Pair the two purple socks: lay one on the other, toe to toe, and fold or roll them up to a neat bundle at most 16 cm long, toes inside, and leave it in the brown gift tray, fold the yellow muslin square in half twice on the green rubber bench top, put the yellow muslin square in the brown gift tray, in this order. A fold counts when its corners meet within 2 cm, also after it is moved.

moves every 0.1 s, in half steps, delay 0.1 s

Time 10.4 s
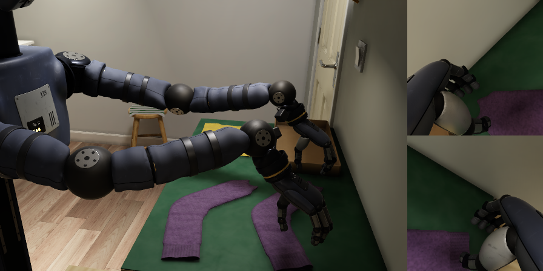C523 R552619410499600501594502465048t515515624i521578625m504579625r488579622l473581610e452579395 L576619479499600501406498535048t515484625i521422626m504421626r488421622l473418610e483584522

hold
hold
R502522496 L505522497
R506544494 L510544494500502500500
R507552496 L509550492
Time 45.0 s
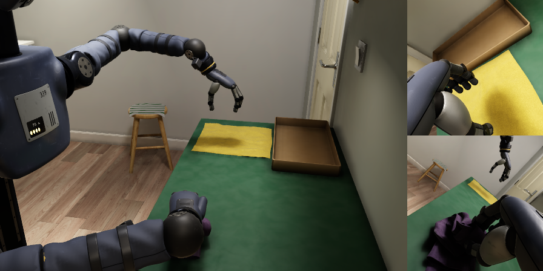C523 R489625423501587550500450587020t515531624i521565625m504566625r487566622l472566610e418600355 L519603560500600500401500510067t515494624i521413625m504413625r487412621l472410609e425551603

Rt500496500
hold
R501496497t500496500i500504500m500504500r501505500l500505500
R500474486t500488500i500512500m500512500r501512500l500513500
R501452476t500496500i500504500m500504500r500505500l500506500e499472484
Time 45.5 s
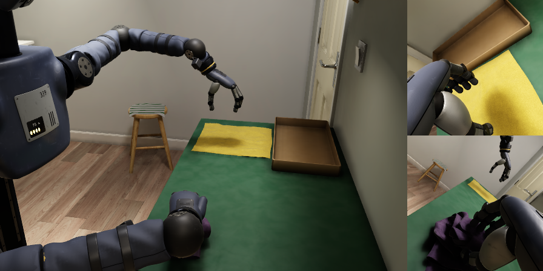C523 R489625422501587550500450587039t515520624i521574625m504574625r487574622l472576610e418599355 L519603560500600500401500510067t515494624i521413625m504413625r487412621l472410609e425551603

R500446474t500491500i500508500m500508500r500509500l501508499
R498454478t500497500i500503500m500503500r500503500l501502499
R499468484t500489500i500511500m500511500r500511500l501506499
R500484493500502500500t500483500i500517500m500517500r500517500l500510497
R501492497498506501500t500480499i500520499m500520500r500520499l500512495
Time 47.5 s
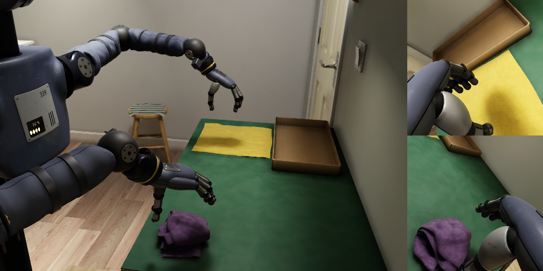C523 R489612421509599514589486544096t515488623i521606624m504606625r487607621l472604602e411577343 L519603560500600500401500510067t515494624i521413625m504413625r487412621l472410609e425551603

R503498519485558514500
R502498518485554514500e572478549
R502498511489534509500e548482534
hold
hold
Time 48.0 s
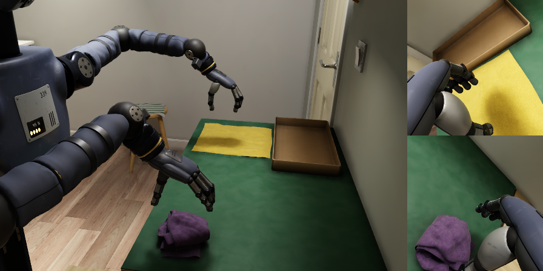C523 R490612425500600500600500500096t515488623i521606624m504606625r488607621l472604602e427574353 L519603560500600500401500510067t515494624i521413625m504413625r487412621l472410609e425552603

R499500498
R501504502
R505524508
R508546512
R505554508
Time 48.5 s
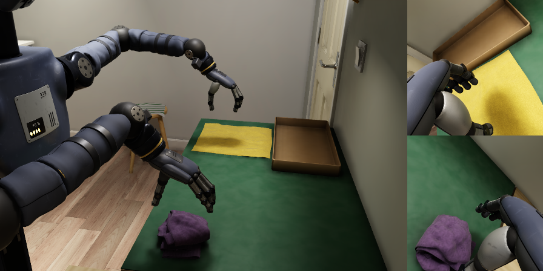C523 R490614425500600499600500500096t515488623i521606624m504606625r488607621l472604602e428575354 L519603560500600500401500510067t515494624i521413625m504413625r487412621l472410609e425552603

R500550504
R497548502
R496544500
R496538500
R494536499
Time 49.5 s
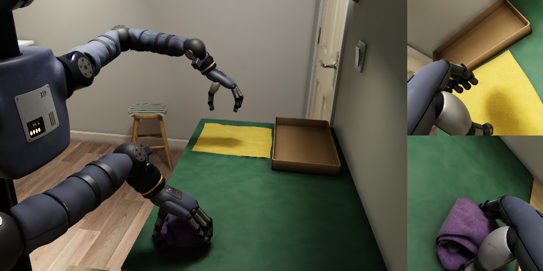C523 R489635427500600499600500500096t515488623i521606624m504606625r488607621l472604602e426586355 L519603560500600500401500510067t515494624i521413625m504413625r487412621l472410609e425551603

Rt500503501i500496501m500495500r500496500l500497502
Rt500511501i500488501m500487500r500488500l500491505
Rt500511501i500487501m500487500r500488500
Rt500512500i500488500m500487500r500488500l500491504
Rt500511500i500488500m500488500r500488500l500491503
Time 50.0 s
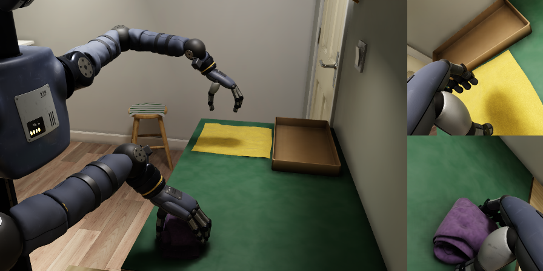C523 R489635427500600500600500500080t515499625i521593625m504594625r488595622l472596607e425586355 L519603560500600500401500510067t515494624i521413625m504413625r487412621l472410609e425551603

Rt500512500i500488500m500488500r500488500l500490502
Rt500503500i500499500m500499500r500494500
Rt500509500i500497500m500498500r500495500l500495500
Rt501515499i500493500m500496500r500496500l500496500
Rt501518498i500490499
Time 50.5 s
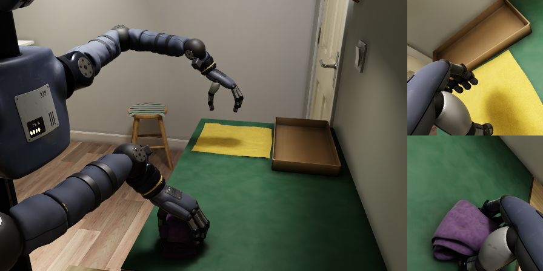C523 R489635427500600500600500500057t515512625i521583626m504584625r488582622l472583609e425586355 L519603560500600500401500510067t515494624i521413625m504413625r487412621l472410609e425551603

Rt501516497i500490499m500493499r500495500l500495500
Rt500512498i500490499m500492499r500493500l500493500
Rt500509498i500491499m500492499r500492500l500492500
Rt500508499i500492499m500493500r500493500l500494500
Rt500507499i500493499m500494500r500494500l500495500
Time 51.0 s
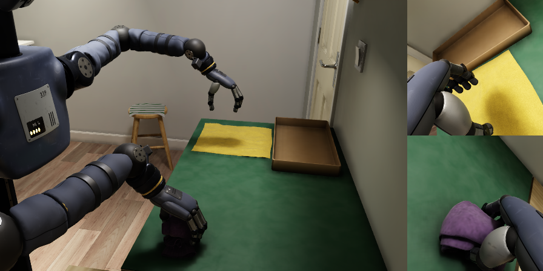C523 R489635427500600500600500500024t516532622i521569624m505573624r488572622l472573609e425586355 L519603560500600500401500510067t515494624i521413625m504413625r487412621l472410609e425551603

Rt500506499i500494499m500495500r500495500l500495500
Rt500506498i500494499m500495499r500495500l500495500
Rt501506498i500494499m500495499r500496500l500496500
Rt501506498i500494499r500497500l501497500
Rr500497500
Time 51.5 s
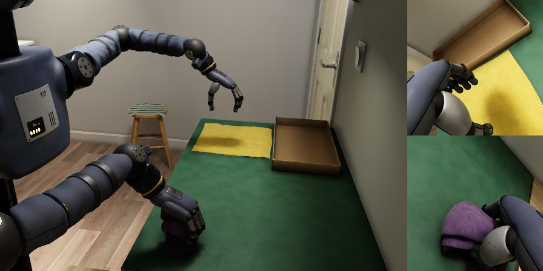C523 R489635427500600500600500500014t516536621i521564624m505566624r488565622l472566609e425586355 L519603560500600500401500510067t515494624i521413625m504413625r487412621l472410609e425551603

Rt500506499i500494499m500497500l500498500
Rt500507499r500498500
R500484500i500494499r500498500l500498500
R503462501t501509498i500493499m500496500r500497500l500498500
R503448501i500493498l500498500
R503446501t501510497i500492498m500496499r500497500l500498500
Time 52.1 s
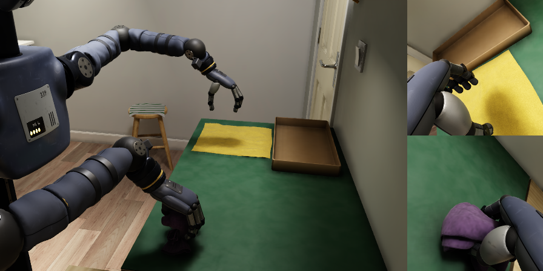C523 R489630427500600500600500499011t516537622i521563625m505563625r488561622l472563609e426584355 L519603560500600500401500510067t515494624i521413625m504413625r487412621l472410609e425551603

R504448500i500491498m500495499l500497500
R504448500r500498499
R503462501t500511496r500498499
Rt500512496i499491497r500498500l500499500
hold
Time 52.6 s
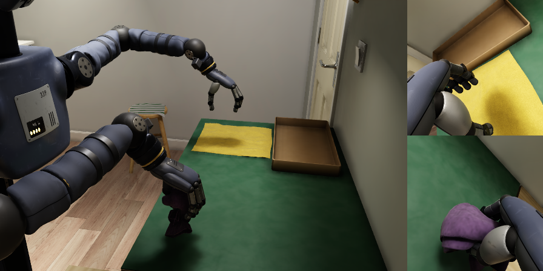C523 R490618427500600500600500500010t516536623i521561625m505561625r487558621l472559609e428578355 L519603560500600500401500510067t515494624i521413625m504413625r487412621l472410609e425551603

Rm500496498
hold
Rm500496499
hold
hold
Rl500499500
Rr500499500
R500498500
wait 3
Rt501513496
hold
Rr500499499
Ri500491497m500496498
B500500501
Rr500499500 B500500504
Rm500496499 B500500507
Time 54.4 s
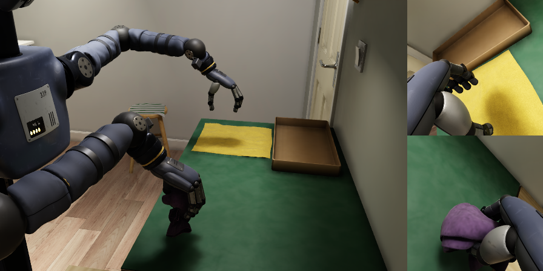C523 R490618427500600500600500500010t516536623i521561625m504561625r487557622l472558609e428578355 L519603560500600500401500510067t515494624i521413625m504413625r487412621l472410609e425551603

B500500510
B500500511
B500500513
Ri500490497 B500500515
B500500516
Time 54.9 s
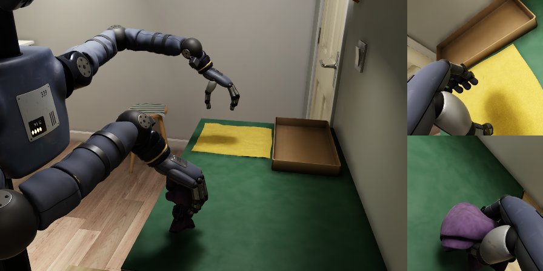C523 R492618431500600500600500503010t516536623i521561625m504560625r487556622l472558609e432578357 L516603565500600500400500507067t515494624i521413625m504413625r487412621l472410609e420551604

B500500517
Rr500499500 B500500517
Rt500514495 B500500517
B500500516
B500500516
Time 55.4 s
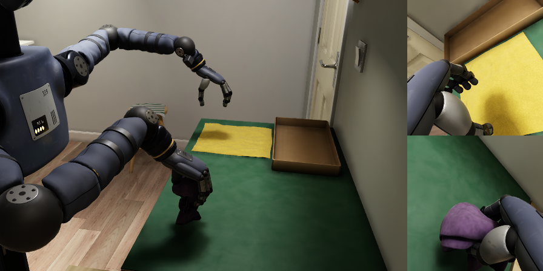C523 R494618439500600500600500509010t517536623i522561625m504560625r487556622l472558609e439578361 L510603574500600500400500500067t515494624i521413625m504413625r487412621l472410609e412551607

B500500515
B500500513
B500500511
B500500509
B500500506
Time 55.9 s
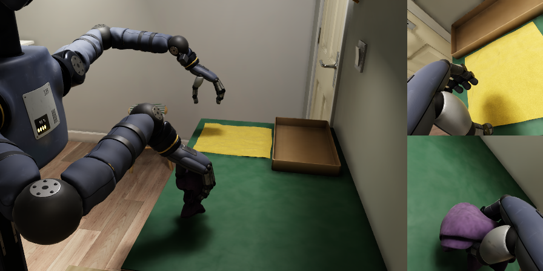C523 R496618445500600499599500515009t517536623i522561625m504560625r487556622l472558609e445578365 L504603581500600500400500495067t515494624i521413625m504413625r487412621l472410609e405551609

B500500504
hold
B500500502
B500500503
B500500506
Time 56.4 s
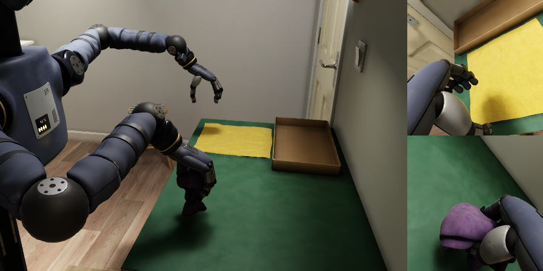C523 R496618447500600500599500516009t517536623i522561625m504560625r487556622l472558609e447578366 L503603583500600500400500494067t515494624i521413625m504413625r487412621l472410609e403551610

B500500509
B500500511
B500500513
B500500515
B500500516
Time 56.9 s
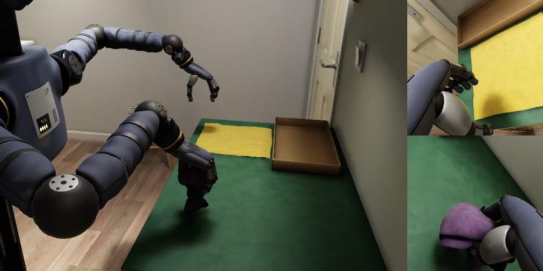C523 R497618451500600500598500519009t517536623i522561625m504560625r487556622l472558609e451578369 L499603588500600500400500490067t515494624i521413625m504413625r487412621l472410609e398551611

B500500516
B500500517
B500500517
B500500516
B500500515
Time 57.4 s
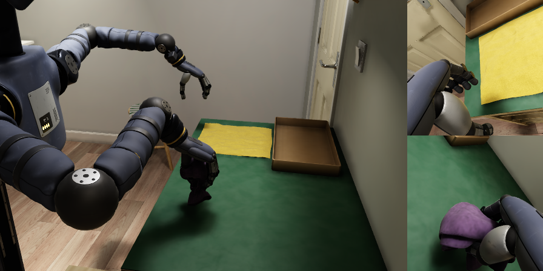C523 R498618459500600500597500526009t517536623i522561625m504560625r487556622l472558609e457578374 L492603595500600500401500484067t515494624i521413625m504413625r487412621l472410609e390551612

B500500515
B500500513
B500500511
B500500509
B500500507
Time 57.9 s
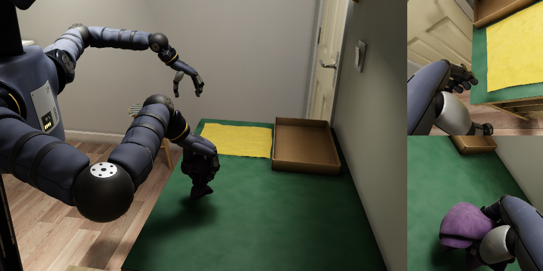C523 R499618466500600499595500530009t518536623i522561625m504560625r487556622l472558609e462578378 L485603601500600500402500479067t515494624i521413625m504413625r487412621l472410609e382551613

B500500504
hold
B500500501
B500500503
B500500506
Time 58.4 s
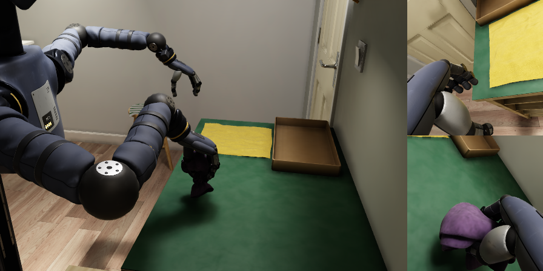C523 R499618468500600500595500532009t518537623i522561625m504560625r487556622l472558609e464578380 L483603603500600500403500477067t515494624i521413625m504413625r487412621l472410609e380551613

B500500509
B500500512
B500500514
B500500515
B500500515
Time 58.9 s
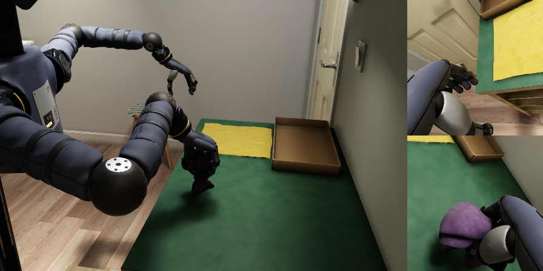C523 R499618472500600500594500535009t518537623i522561625m504560625r487556622l472558609e467578383 L479603607500600500403500474067t515494624i521413625m504413625r487412621l472410609e375551613

B500500516
B500500517
B500500517
B500500516
B500500516
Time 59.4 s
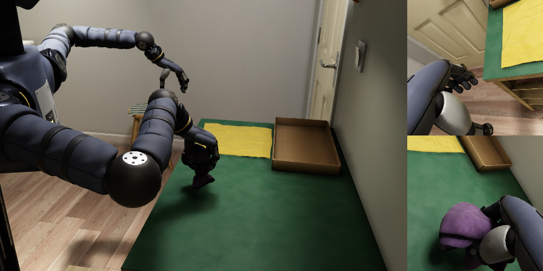C523 R499618480500600500591500541009t518537623i522561625m504560625r487556622l472558609e472578389 L470603613500600500405500468067t515494624i521413625m504413625r487412621l472410609e367551613

B500500515
B500500513
B500500511
B500500509
B500500507
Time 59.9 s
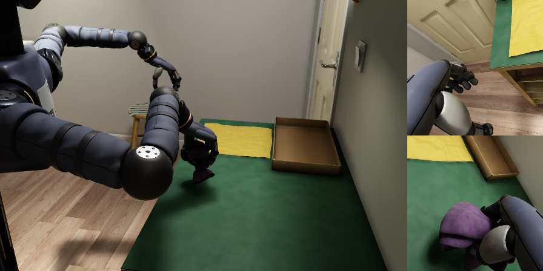C523 R498618487500600500589500546009t518537623i522561625m504560625r487556622l472558609e477578395 L463603618500600500407500463067t515494624i521413625m504413625r487412621l472410609e360551613

B500500504
hold
B500500501
B500500503
B500500506
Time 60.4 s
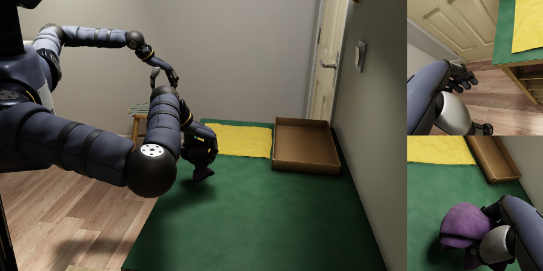C523 R498618489500600500588500547009t518537623i522561625m504560625r487556622l472558609e478578396 L461603620500600500408500462067t515494624i521413625m504413625r487412621l472410609e358551613

B500500509
B500500511
B500500513
B500500515
B500500516
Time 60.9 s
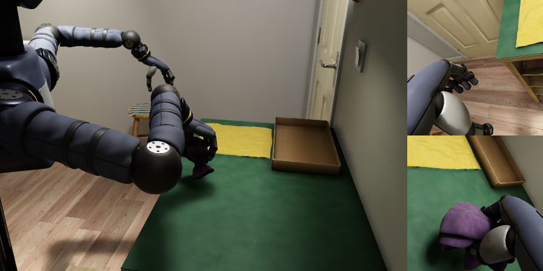C523 R498618493500600500587500550009t518537623i522561625m504560625r487556622l472558609e480578400 L456603623500600500409500459067t515494624i521413625m504413625r487412621l472410609e353551612

B500500517
B500500517
B500500517
B500500516
B500500516
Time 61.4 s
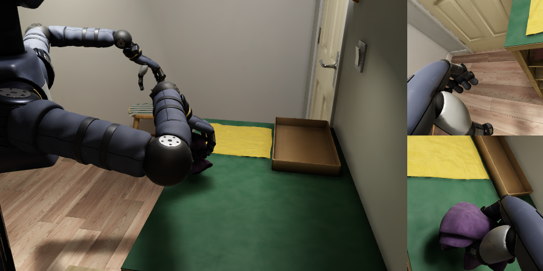C523 R496618501500600500583500555009t518537623i522561625m504560625r487556622l472558609e485578407 L446603628500600500412500453067t515494624i521413625m504413625r487412621l472410609e344551611

B500500515
B500500513
Rl501499500 B500500511
B500500509
B500500507
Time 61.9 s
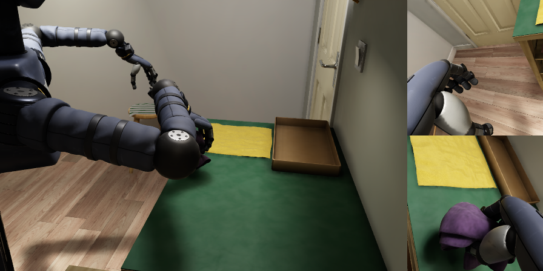C523 R495618508500600500580500560009t518537623i522561625m504560625r487556622l472558609e488578413 L438603631500600500414500449067t515494624i521413625m504413625r487412621l472410609e337551609

B500500504
hold
B500500501
B500500503
B500500506
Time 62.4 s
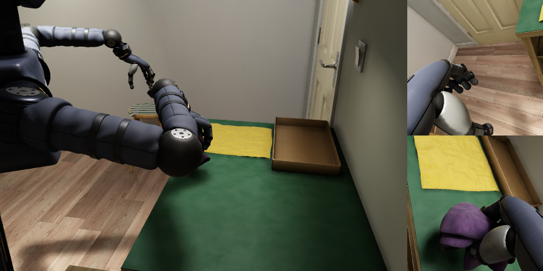C523 R494618509500600500579500561009t518537623i522561625m504560625r487556622l473557609e489578415 L436603632500600500415500447067t515494624i521413625m504413625r487412621l472410609e335551608

B500500509
B500500511
B500500513
B500500514
B500500515
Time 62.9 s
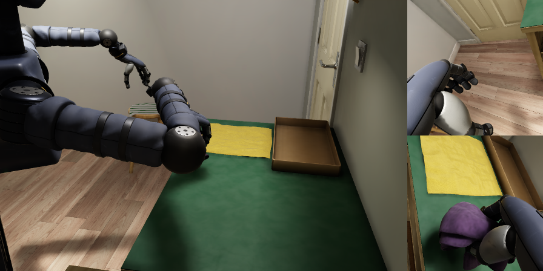C523 R493618514500600500577500563009t518537623i522561625m504560625r487556622l473557609e491578419 L430603634500600500417500444067t515494624i521413625m504413625r487412621l472410609e331551607

B500500516
B500500517
B500500517
B500500517
B500500516
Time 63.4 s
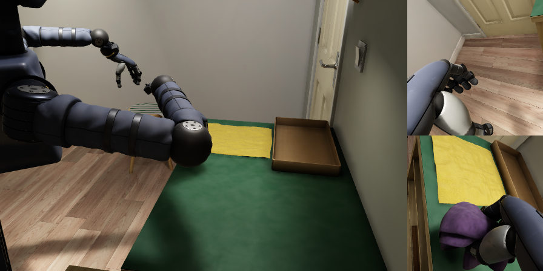C523 R490618521500600500573500568008t518537623i522561625m504560625r487556622l473557609e494578426 L421603638500600500420500439067t515494624i521413625m504413625r487412621l472410609e323551605

B500500515
B500500514
B500500512
B500500510
B500500507
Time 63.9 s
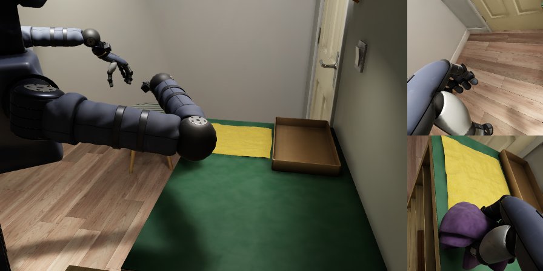C523 R488618527500600500569500572008t518537623i522561625m504560625r487556622l473557609e497578433 L412603640500600500424500435067t515494624i521413625m504413625r487412621l472410609e316551602

B500500505
hold
B500500502
B500500502
B500500504
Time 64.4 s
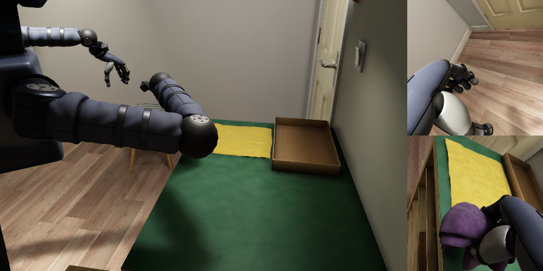C523 R487618529500600500568500573008t518537623i522561625m504560625r487556622l473557609e497578435 L409603641500600500425500434067t515494624i521413625m504413625r487412621l472410609e313551601

B500500507
B500500509
B500500511
B500500512
B500500514
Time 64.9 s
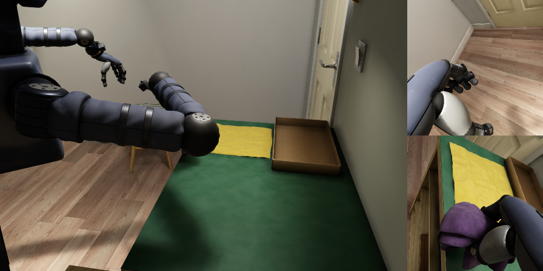C523 R485618532500600500566500575008t518537623i522561625m504560625r487556622l473557609e498578438 L404603642500600500427500432067t515494624i521413625m504413625r487412621l472410609e310551599

B500500515
B500500516
B500500517
B500500517
B500500517
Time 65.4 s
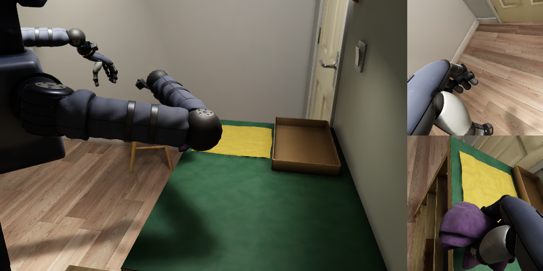C523 R482618539500600500562500579008t518537623i522561625m504560625r487556622l473557609e500578446 L395603643500600500431500428067t515494624i521413625m504413625r487412621l472410609e303551595

B500500517
B500500517
B500500516
B500500515
B500500514
